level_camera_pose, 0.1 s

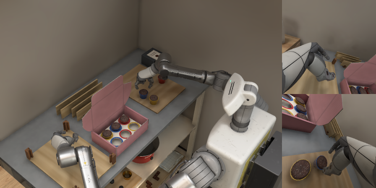R 64 1408 1618, -2 99 17, -99 0 -11, 37, tips 13 14 134, 16 87 135, 7 47 80, -11 43 71. L -290 1291 1125, 33 56 76, 91 1 -41, 34, tips 13 -16 134, 16 -85 136, 6 -47 80, -11 -44 72. Base. Camera 1501, 2 67 74, 100 -4 0
R516852654498599517401500489037t500500500i500500500m500500500r500500500 L428823531533556576591501459034t500500500i500500500m500500500r500500500 B500500500

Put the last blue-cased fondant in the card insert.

R516853654498599517401500489037t500499500i500502500r500500499 Lm500500499r500501500
